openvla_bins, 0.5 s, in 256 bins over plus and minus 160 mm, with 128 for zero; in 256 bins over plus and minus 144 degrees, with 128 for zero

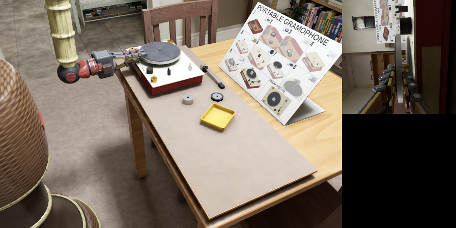R -117 -228 1106, 91 -28 31, 1 75 66, 12. Base. Camera 658, 0 -76 -65

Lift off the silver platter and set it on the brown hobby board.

128 117 118 129 129 127 0 128 128 128
